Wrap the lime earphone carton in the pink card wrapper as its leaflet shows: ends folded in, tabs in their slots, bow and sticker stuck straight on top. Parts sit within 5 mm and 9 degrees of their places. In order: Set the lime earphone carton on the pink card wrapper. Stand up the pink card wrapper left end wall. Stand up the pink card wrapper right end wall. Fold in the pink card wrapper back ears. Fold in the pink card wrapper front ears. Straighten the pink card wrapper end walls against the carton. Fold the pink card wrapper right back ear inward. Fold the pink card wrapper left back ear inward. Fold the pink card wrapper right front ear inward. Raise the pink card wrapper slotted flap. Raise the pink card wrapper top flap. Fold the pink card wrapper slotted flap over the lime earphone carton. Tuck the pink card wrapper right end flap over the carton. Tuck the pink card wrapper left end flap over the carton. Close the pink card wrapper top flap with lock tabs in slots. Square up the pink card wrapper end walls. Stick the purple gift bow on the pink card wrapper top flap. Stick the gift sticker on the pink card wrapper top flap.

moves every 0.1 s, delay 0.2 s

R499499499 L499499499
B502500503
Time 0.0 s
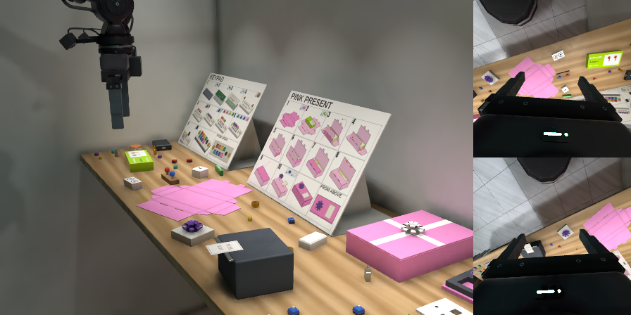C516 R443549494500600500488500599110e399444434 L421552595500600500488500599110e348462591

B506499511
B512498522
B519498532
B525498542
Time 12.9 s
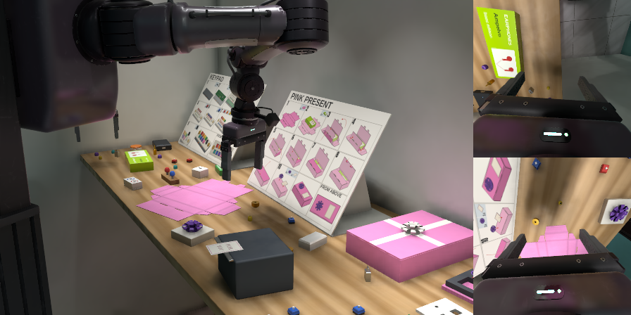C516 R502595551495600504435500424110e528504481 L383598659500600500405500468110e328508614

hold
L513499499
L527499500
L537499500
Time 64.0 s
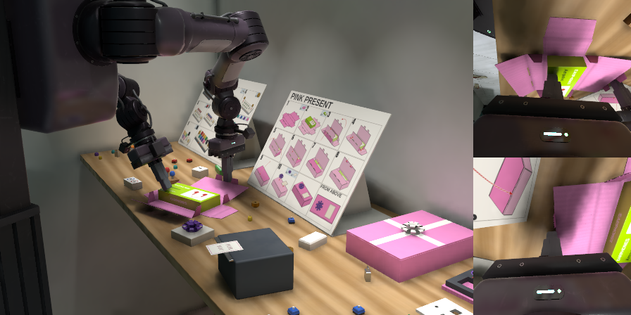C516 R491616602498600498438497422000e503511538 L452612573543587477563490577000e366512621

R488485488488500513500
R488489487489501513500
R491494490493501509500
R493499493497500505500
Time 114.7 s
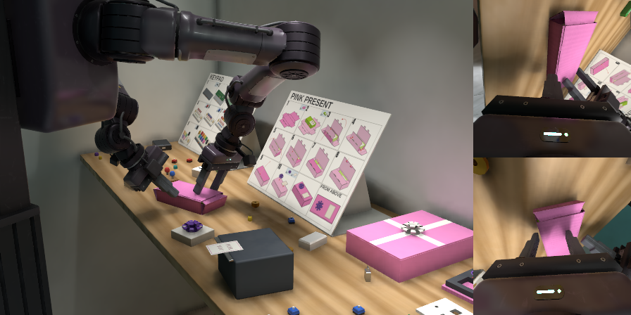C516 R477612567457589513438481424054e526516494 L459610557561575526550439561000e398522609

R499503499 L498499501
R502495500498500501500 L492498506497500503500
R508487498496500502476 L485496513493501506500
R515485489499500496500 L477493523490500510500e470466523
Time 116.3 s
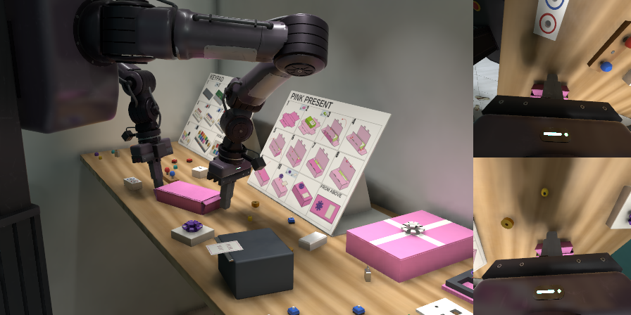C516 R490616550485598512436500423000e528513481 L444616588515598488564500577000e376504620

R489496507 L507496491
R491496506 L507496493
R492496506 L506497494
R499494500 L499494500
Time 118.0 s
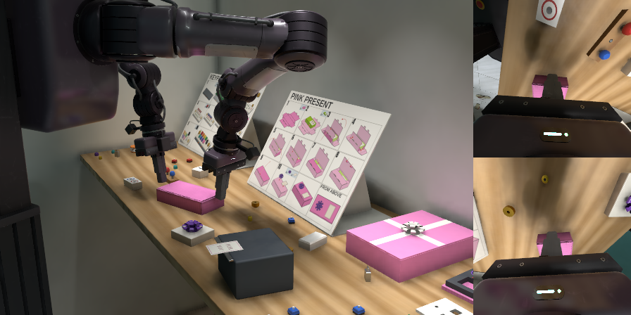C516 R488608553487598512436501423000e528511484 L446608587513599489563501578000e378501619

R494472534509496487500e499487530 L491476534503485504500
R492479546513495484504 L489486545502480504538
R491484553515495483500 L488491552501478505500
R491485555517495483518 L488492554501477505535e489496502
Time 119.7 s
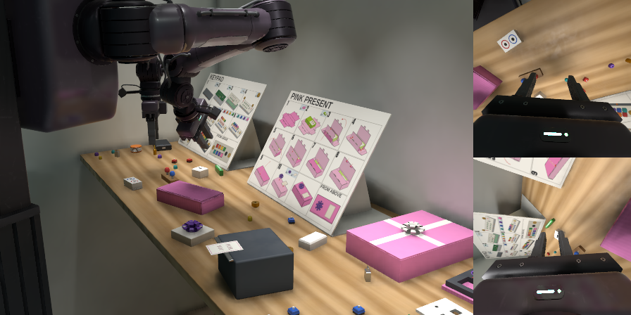C516 R478587601529574560468567433024e517506521 L434594634500600499495501600064e368493620

hold
B499500497
L500499499 B494498490
B488497480
L500498496 B482495469
B476494458
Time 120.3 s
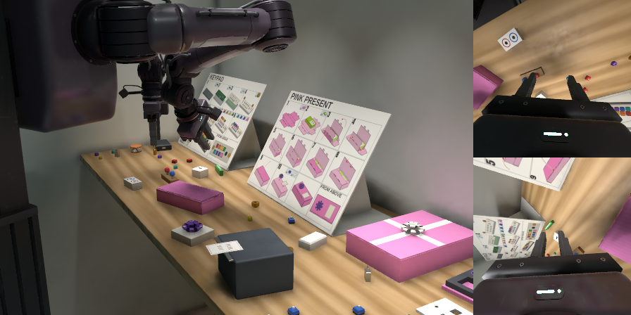C516 R479587598530575559466567434024e517506519 L436594632500600499498501600064e369493619

B471493450
B466492442
B462492435
B459491430
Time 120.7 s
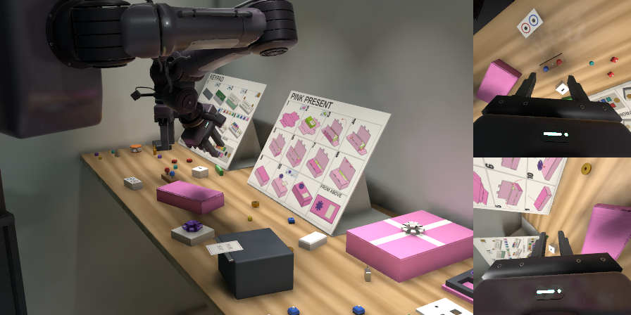C516 R487587575538574555457567439024e515506494 L449594614500600499511501599064e380493612

B457491426
B456491423
B456491422
B456491423
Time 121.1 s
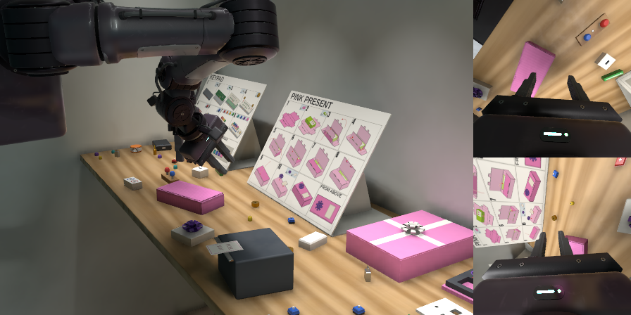C516 R494587536549574545445567450024e503506453 L465594582500600500533501594064e396493597

B457491426
B459491430
B463491435
B467492442
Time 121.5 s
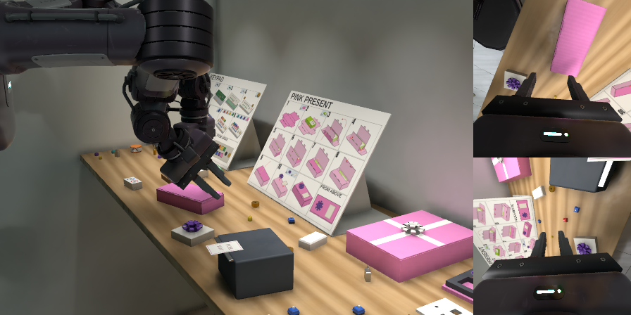C516 R491587494558574533435567464024e481506411 L474594546499600500554501584064e411493576

B471493450
B476494458
B482496468
B488497478
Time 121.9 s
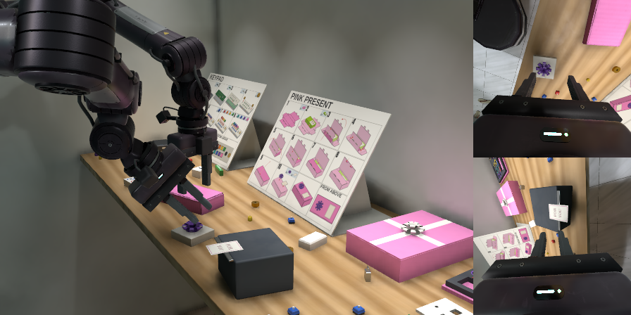C516 R482587462563574522429567477024e452506379 L475594517499600500568500573064e419493554

B494498489
hold
hold
hold
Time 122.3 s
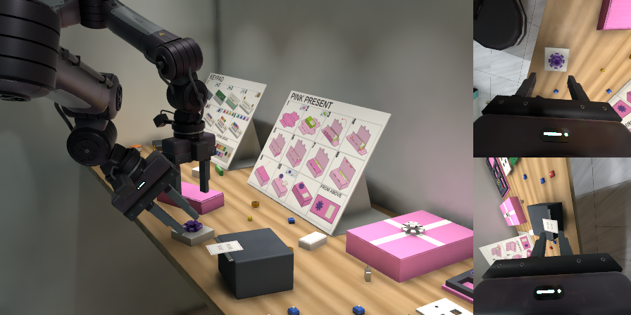C516 R479587455564574519429567480024e446506373 L474594510499600500572500570064e420493550

hold
hold
hold
hold
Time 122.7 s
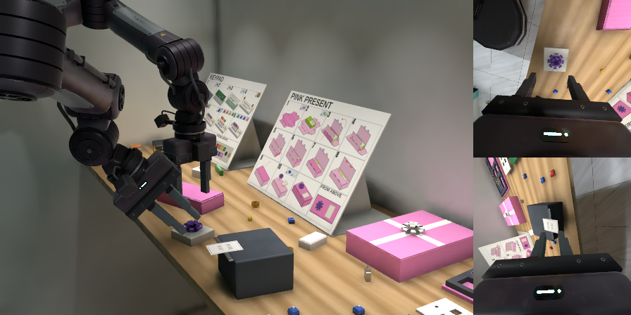C516 R479587456564574519429567480024e446506373 L474594511499600500571501570064e420493550

hold
hold
R499500500 L499500500
R500505502500499500500 L499504502500499500500
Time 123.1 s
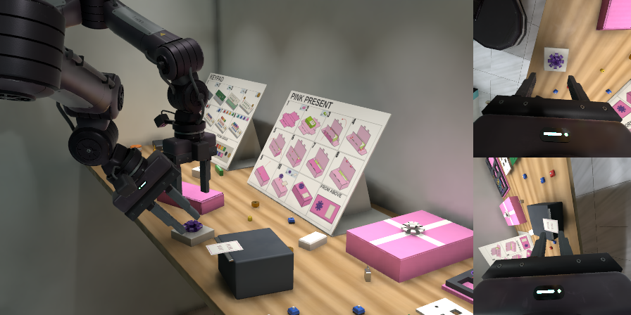C516 R479587456564574519429567480024e446506373 L474594511499600500571501570064e420493550

R502510504 L500509505
R503511504500499500500 L500511506500499499500
R502509504 L500510505500499499500
R501505503500499499500 L499505503
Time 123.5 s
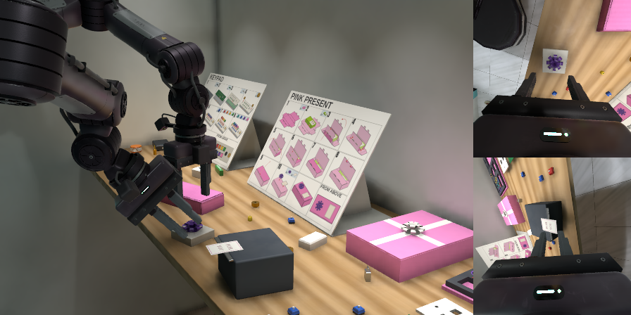C516 R480590457564574519429567479024e446507374 L474597512499600500571501571064e420494551

R500502501 L499502501500499500500
R499500500
hold
hold
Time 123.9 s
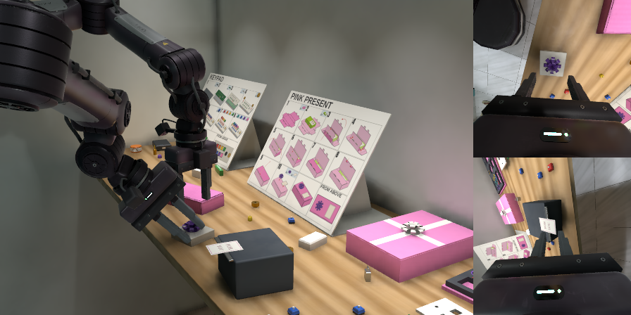C516 R481593458564574520429567478024e447508375 L475599513500600500570500572064e420496551

hold
hold
hold
R499498499
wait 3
R500505500502500493500 L498506500
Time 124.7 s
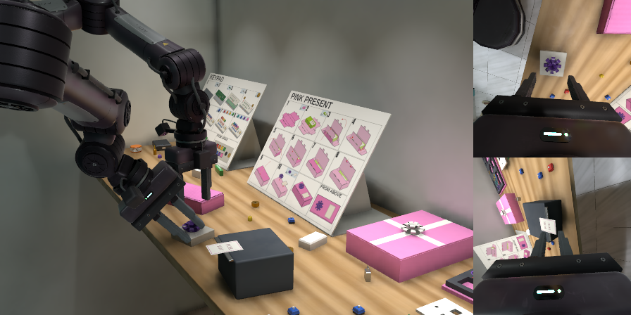C516 R481592458564574520429567478024e447508375 L475599513500600500570500572064e420496551

R501511501504500486500 L497514501
R502514501505500482500e504494515 L496519502
R504515501505500480500 L497521502
R511512502505500482500 L497522502
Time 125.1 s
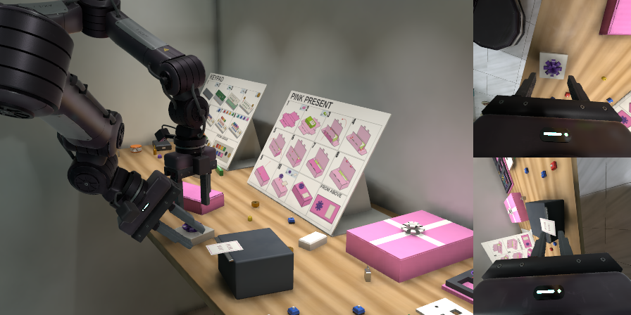C516 R481596459573564523439577481024e447510375 L474604514500600500570500572064e420498551

R517508503504500486500 L498521501
R516504504502500491500 L499515500
R511502503501500496496 L499509499500501500496
R505500500501499498500
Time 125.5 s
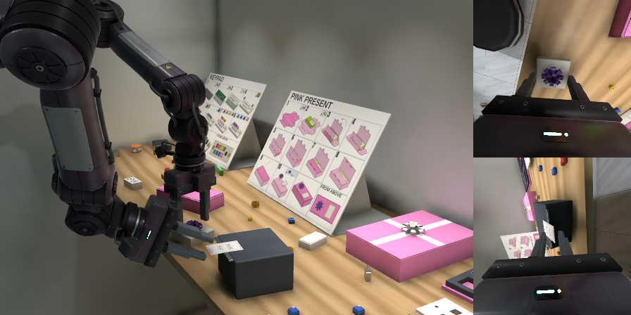C516 R487601460586543526459590487024e449504392 L473613515500600500570501572064e421503550

hold
R499499500500500500500
R499499500500501500496 L499499500501500499496
R499500499500500500500
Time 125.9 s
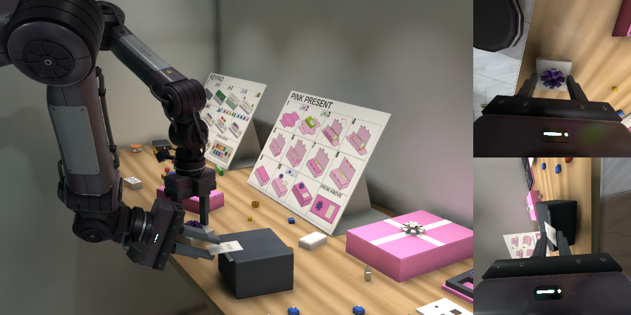C516 R489601461587540527461591488020e449504396 L473615514500600500570501571060e422504550

R499500499500500500496 L499499499500500500496
hold
R499499499500500500497 L499499500500500500496
hold
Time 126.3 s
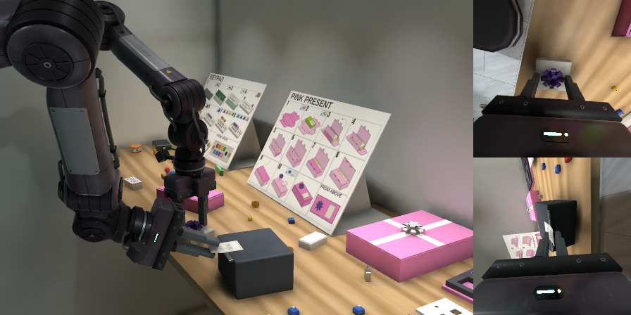C516 R489601461587540527461591488012e449504396 L473615514500600500570500571052e422504550

R499499500500500500497 L499499499500499500496
L499499499
L499499499500500500496
hold
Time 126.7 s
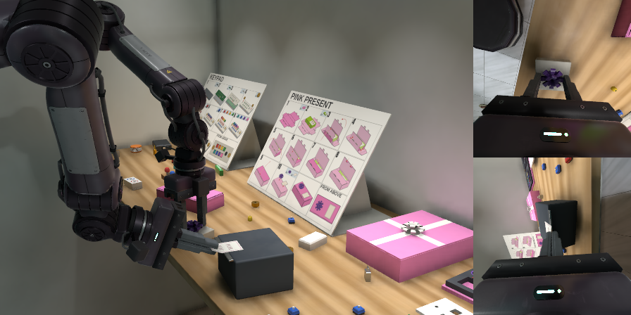C516 R489601461587540527462592488001e449504396 L473615514500600500570500572045e422504550

L499500500500500500496
hold
L499499499
hold
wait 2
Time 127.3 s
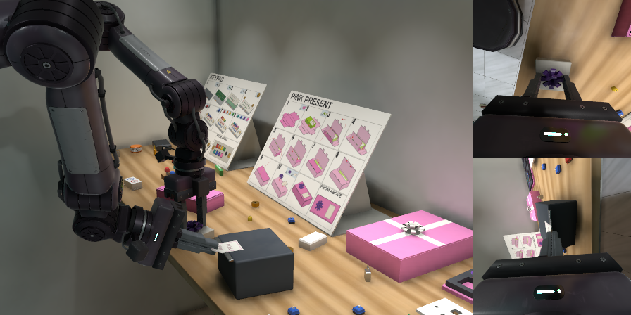C516 R489601461588540527462592488001e449504396 L473615514500600500570500572044e422505550

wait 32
R491494496499500504500 L499487499500501500500
R482487493498500508500 L500474497500502500500e500484498
R473482489497501513500 L501468490500504500500
R474478486497501515500e484520438 L501468483500508500500
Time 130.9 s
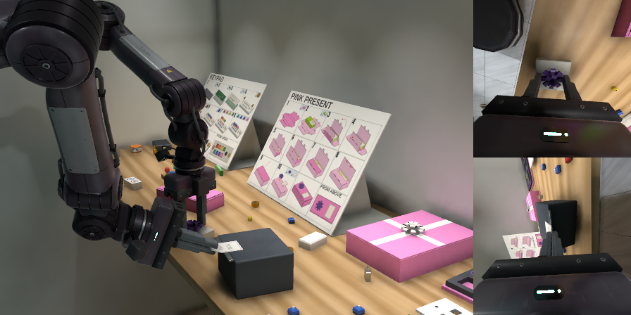C516 R489600461587542527460591487000e449504393 L474613514500600500570500571044e422503550

R476481481497502517500e481529446 L504473476501511500500
R477486476497504519500e482529464 L508482468501515500500
R478490470496505520500e489513480 L510488462500519500500
R475492464495506522500e494491488 L511489455500523500500
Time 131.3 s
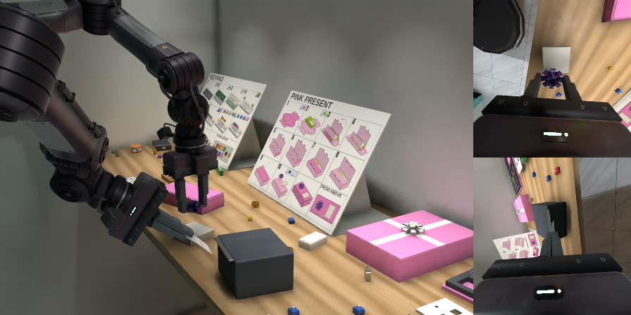C516 R477592455575562523440579483000e444512369 L475600508500600500578500563044e423495547

R470493458495508525500e494473486 L512489448500526500500
R470493459495508524500e494465486 L510491450500525500500
R475495467496507520500e492468489 L508493459500520499500
R484497480497504513500e495477494 L505495476499512499500
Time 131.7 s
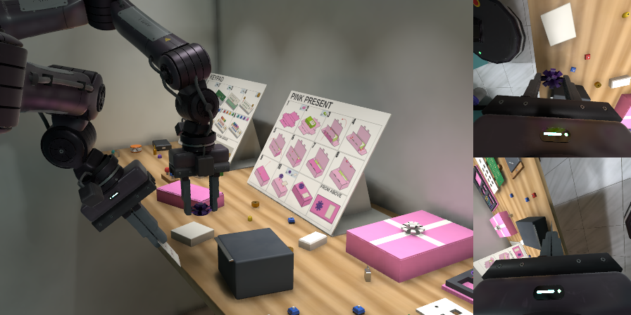C516 R467588439552585512417553485000e440509359 L482595488500600500595500533044e430492531

R493498493498502506500e499486500 L502497492499505500500
Re501493502 L500500500
R499500502
R499500500500500501500
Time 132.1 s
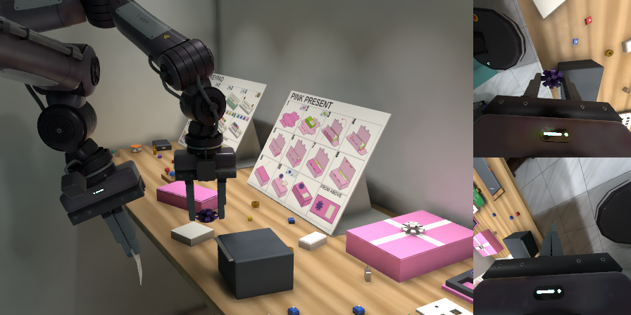C516 R461587428535594505407535488000e438499356 L485593476500600500599500512044e433491520

hold
hold
hold
hold
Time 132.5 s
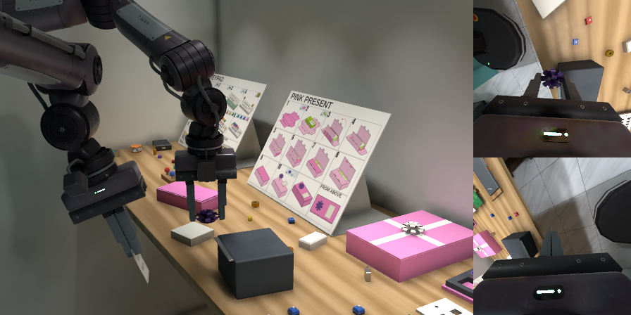C516 R461587428534594504407534488000e438499356 L485593476500600500599500513044e433492520

R499499502
R499500503 L498499502
hold
hold
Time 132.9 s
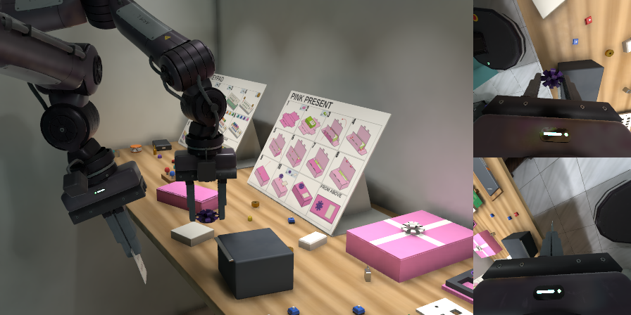C516 R461587428534594504407534488000e438499356 L485593476500600500599500513044e433492520

L499499501
hold
B500500501
B502500508
B506500519
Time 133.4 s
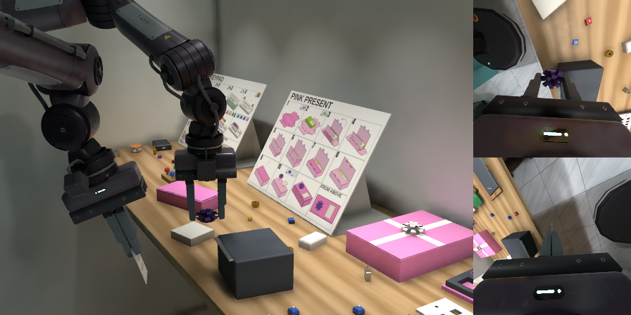C516 R461587429534594504407534488000e438499357 L485593477500600500599500513044e433492521

B510500530
B513500541
B516500551
R498499501 B518500559
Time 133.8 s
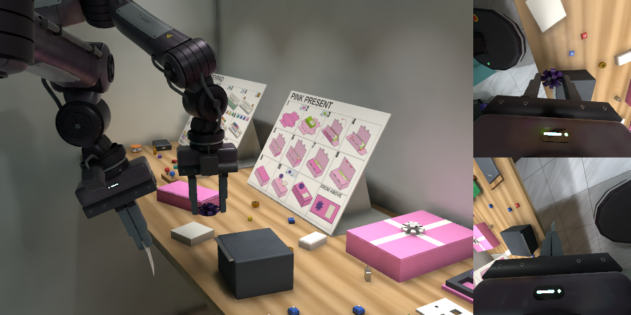C516 R465587437533594507408534482000e445499362 L485593486500600500598500519044e431492525

B520500566
B521500571
B522501574
B523501576
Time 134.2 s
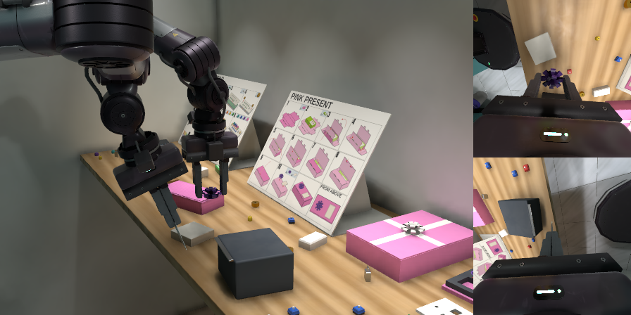C516 R473587460531594513413534465000e467499381 L484593512500600500593500538044e424492540

B523501576
B523500574
B521500569
B519500563
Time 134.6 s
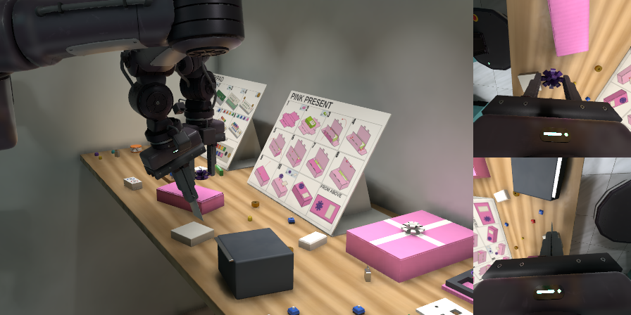C516 R477587491527594520423534445000e489499412 L476593544500600500581500558044e411492557

B517501556
B515500548
B512500538
B508500527
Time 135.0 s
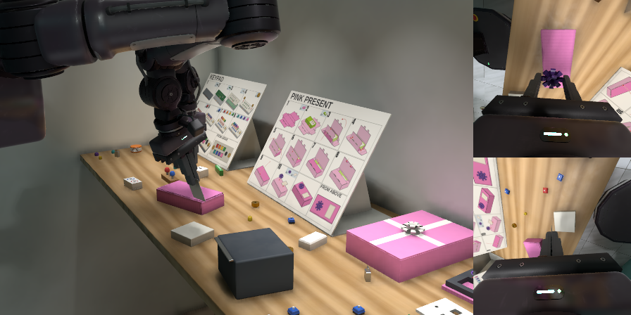C516 R475587515523594524435534432000e503499442 L464593567500600500569500572044e397491568

B504500515
hold
hold
hold
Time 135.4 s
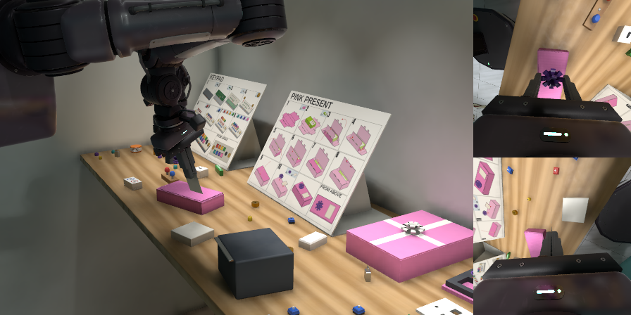C516 R473587524522594526440534427000e506499456 L458593576500600500564500577044e390491572

hold
hold
hold
hold
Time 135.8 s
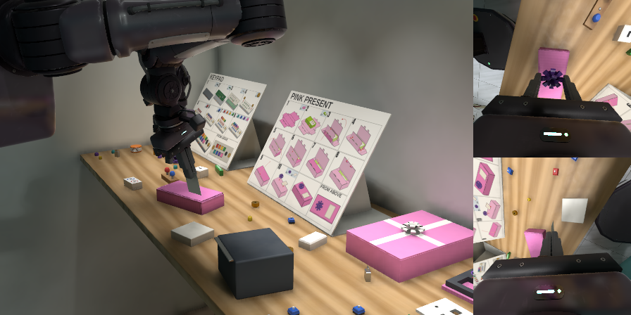C516 R473587524522594526440534428000e506499456 L458593575500600500564500577044e390492572

hold
R501506514506500494500 L499502499
R504513531513500488500 L499506500
R506517542517500485500 L499509501
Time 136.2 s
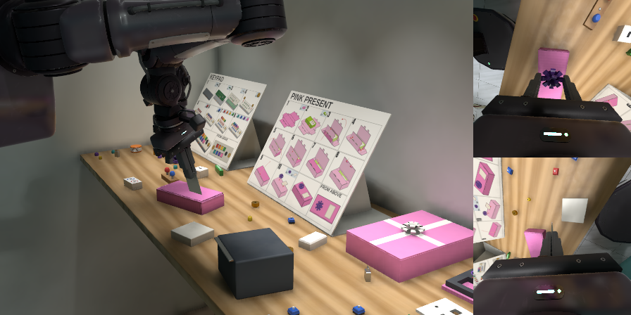C516 R473587525523593527440536428000e506499456 L458593575500600500564500577044e390492572

R507518546519500483500 L499509501
R505515539517500484500e490518530 L499508500
R502510528514500488500e491510523 L498506499
R500505516509500493500
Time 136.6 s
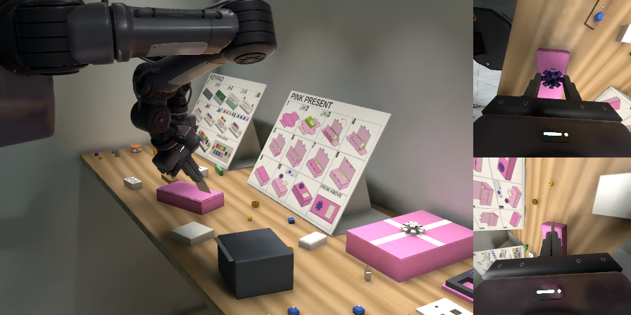C516 R476595543541577549451564441000e503506468 L459597576500600500564500577044e391494572

L499500499
R499499501501500499500
hold
hold
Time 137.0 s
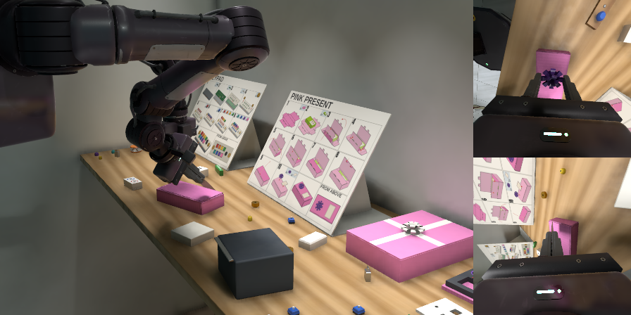C516 R476597549547567557457574449000e500510474 L458598576500600500564500577044e391495572

hold
hold
hold
R499499498 L499499498
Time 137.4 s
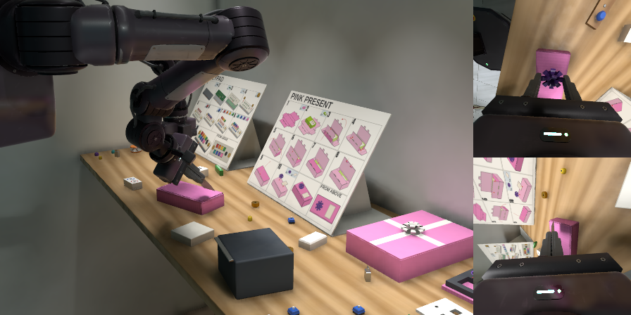C516 R476598549548567557457574449000e500510474 L459599576500600500564500577044e391495572

hold
hold
hold
L500506499500501500500
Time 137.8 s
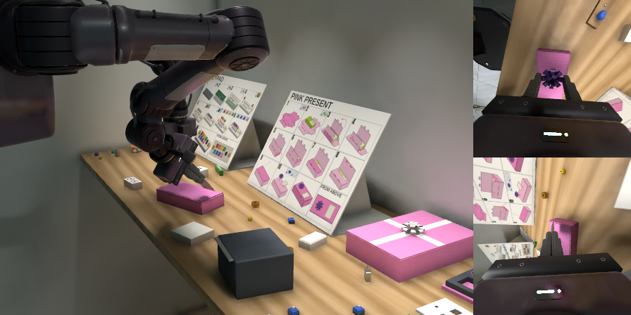C516 R476598549548567557457574449000e500510474 L459599575500600500564500577044e391495572

L500513498
L500518498
L499520499
L499516500
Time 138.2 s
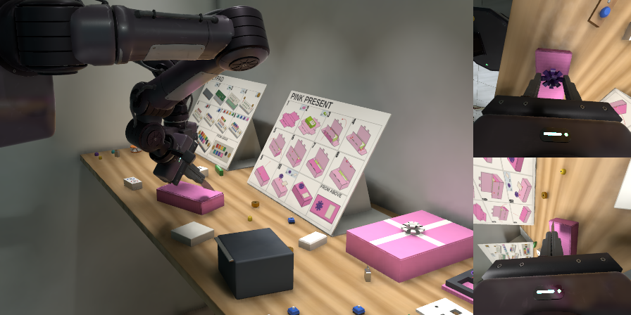C516 R476598549548567557457574449000e500510474 L459602575500600500564500576044e392497571

L499512499
L499508499
L498506499
L499503499
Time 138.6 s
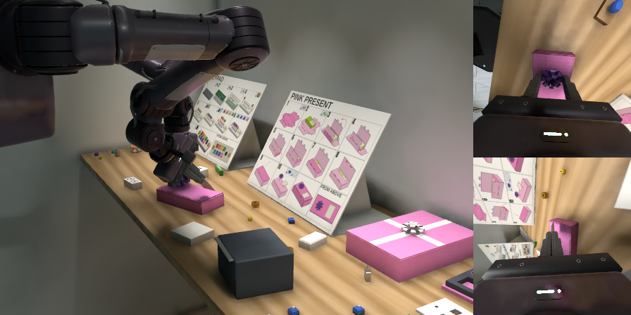C516 R476598549548567557457574449000e500510474 L459610575500600500564500576044e394502571

L499502499500500500522
hold
hold
hold
